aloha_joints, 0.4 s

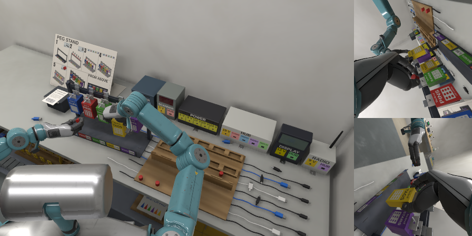R joints 98 18 -56 88 71 -78 -19, 601 -5 205, 40 -5 -92, 24 97 5, 47, tips 16 15 125, 21 77 125, 4 78 125. L joints 80 64 -62 114 107 -19 -97, 603 161 197, 92 -29 -26, 26 95 -15, 9, tips 14 -34 124, 21 -58 125, 3 -59 125. Torso joints 201. Base. Camera -123 -229 948, 72 -2 -70, 1 -100 5
[1.396, 1.118, -1.081, 1.994, 1.866, -0.330, -1.691, 0.10, 0.014, -0.034, 0.124, 0.021, -0.058, 0.125, 0.003, -0.059, 0.125, 1.715, 0.307, -0.979, 1.542, 1.236, -1.369, -0.327, 0.49, 0.016, 0.015, 0.125, 0.021, 0.077, 0.125, 0.004, 0.078, 0.125, 0.201, 0.000, 0.000, 0.000]

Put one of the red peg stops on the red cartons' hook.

[1.171, 1.003, -0.825, 1.840, 2.119, -0.403, -2.177, 0.00, 0.015, -0.043, 0.121, 0.020, -0.052, 0.123, 0.004, -0.056, 0.123, 1.719, 0.220, -1.023, 1.460, 1.149, -1.334, -0.274, 0.34, 0.016, 0.024, 0.124, 0.021, 0.072, 0.125, 0.004, 0.074, 0.124, 0.201, 0.000, 0.000, 0.000]
